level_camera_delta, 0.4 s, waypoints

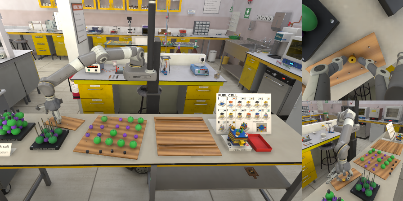R -664 741 988, 0 100 0, -71 0 71, 32, tips 0 -29 176, 30 124 157, 0 26 178, -30 124 157. Base. Camera 775, 2 49 87, 100 -3 0

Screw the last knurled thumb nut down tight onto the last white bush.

R500500500500500500490t500504500i500500500m500496500r500500500 B500500500
